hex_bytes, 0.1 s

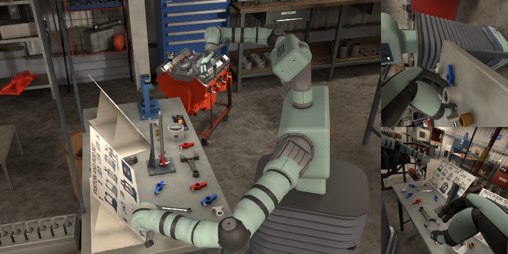R 84 737 1610, 30 88 -37, -78 0 -63, 25, tips 13 20 105, 20 58 105, 6 58 106. L -87 1004 963, -16 83 54, -96 0 -28, 20, tips 12 -21 104, 20 -56 105, 5 -52 104. Base. Camera 1074, -1 53 85, 100 2 0

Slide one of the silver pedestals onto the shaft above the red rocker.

800800800800800800AE8800800800800800800800800800800800800800800800EFE800800800800800800800800800800800800
